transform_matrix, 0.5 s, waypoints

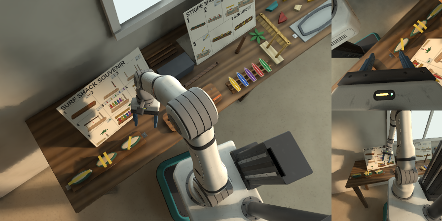R 196 -325 181, 24 47 -85, 89 -46 0, 70. Base. Camera 207 -57 1184, -11 -28 -96, -93 38 -1
matrix: 0.386 0.890 0.244 0.196 0.757 -0.457 0.468 -0.325 0.527 0.003 -0.850 0.181; gripper: 0.070
base: 0.000 0.000 0.000

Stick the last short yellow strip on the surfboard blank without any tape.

matrix: 0.386 0.890 0.241 0.192 0.756 -0.455 0.470 -0.326 0.528 0.001 -0.849 0.185
